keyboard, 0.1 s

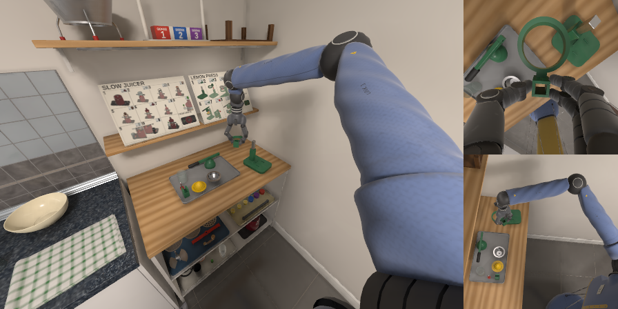R 28 483 821, 0 100 -1, 99 -1 -14, 27, tips 0 -25 176, 15 25 177, -15 24 178. Base. Camera 1591, 0 58 81, 100 0 0

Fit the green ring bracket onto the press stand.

> d5 w4 e7 x15
